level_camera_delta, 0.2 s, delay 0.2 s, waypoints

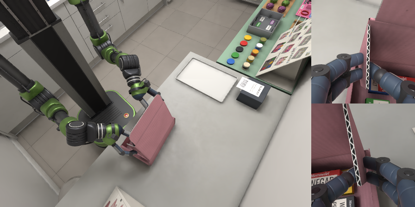R -154 719 194, 69 61 -40, -55 7 -83, 0, tips 0 -6 144, 12 7 146, -12 9 146. L -45 686 377, 71 55 -44, -48 -7 -88, 0, tips 0 8 144, 12 -6 146, -12 -5 146. Base. Camera 844, -8 87 49, 100 9 0

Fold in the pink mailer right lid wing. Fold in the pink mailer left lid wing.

R498504506499503494500t500525484i500476487m500478489 L492506506498502494500t500473482i500525486m500523487 B500499500
